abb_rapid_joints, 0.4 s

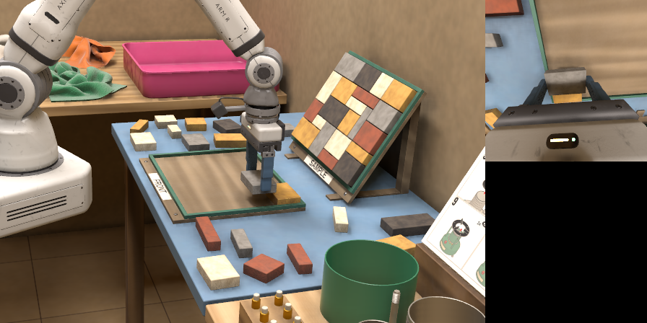R joints 46 28 114 0 37 -21, 395 -345 63, 0 -1 -100, 41 91 0, 76. Torso joints 423. Camera -619 -1353 661, 64 67 -37, 73 -68 5
MoveAbsJ [45.8,28.4,114.1,-0.1,37.2,-21.4], vmax, fine, tool0;
g_MoveTo 76.2;
Set_torso [422.9];

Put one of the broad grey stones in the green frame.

MoveAbsJ [45.9,29.1,114.1,0.0,36.4,-21.5], vmax, fine, tool0;
g_MoveTo 67.2;
